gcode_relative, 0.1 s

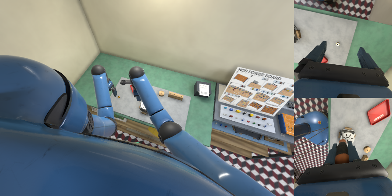R 430 244 228, 0 0 -100, 91 41 0, 30. L 400 480 164, 0 0 -100, -10 99 0, 94. Base. Head 25 60. Camera 90 29 912, 45 21 -87, 43 -90 0

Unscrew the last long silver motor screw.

T1 G91 G1 X0.2 Y-0.3 Z-2.7 A0.0 B0.0 C-6.3 S24.5
